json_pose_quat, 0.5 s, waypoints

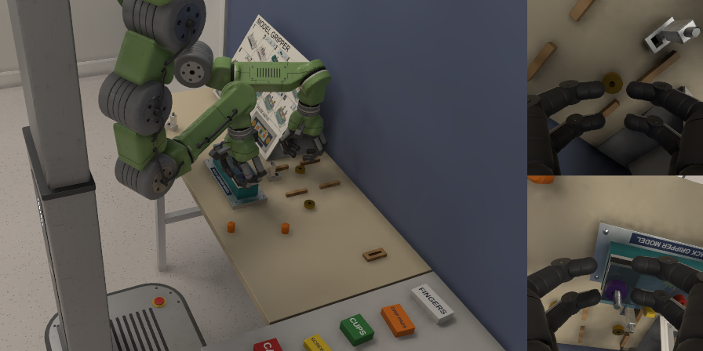R 320 -75 74, 11 2 -99, -26 97 0, 30, tips 18 -23 131, 18 23 131, -18 23 131, -18 -23 130. L 529 -13 56, -1 1 -100, -70 71 2, 19, tips 19 17 131, 18 -17 130, -18 -17 130, -18 18 130. Base. Camera -235 -1213 1050, 38 70 -60, 90 -42 8
{"right": {"position": [0.320, -0.075, 0.074], "rotation": [0.056, -0.131, 0.990, 0.005], "gripper": 0.030, "thumb": [0.018, -0.023, 0.131], "index": [0.018, 0.023, 0.131], "middle": [-0.018, 0.023, 0.131], "ring": [-0.018, -0.023, 0.130]}, "left": {"position": [0.529, -0.013, 0.056], "rotation": [0.004, 0.379, -0.925, -0.007], "gripper": 0.019, "thumb": [0.019, 0.017, 0.131], "index": [0.018, -0.017, 0.130], "middle": [-0.018, -0.017, 0.130], "ring": [-0.018, 0.018, 0.130]}, "base": [0.000, 0.000, 0.000]}

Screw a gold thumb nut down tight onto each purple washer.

{"right": {"position": [0.339, -0.093, 0.109], "rotation": [0.043, -0.332, 0.942, 0.013], "gripper": 0.020, "thumb": [0.018, -0.018, 0.129], "index": [0.018, 0.018, 0.129], "middle": [-0.018, 0.019, 0.129], "ring": [-0.018, -0.019, 0.129]}, "left": {"position": [0.532, -0.017, 0.033], "rotation": [0.000, 0.379, -0.925, 0.000], "middle": [-0.018, -0.018, 0.131]}}
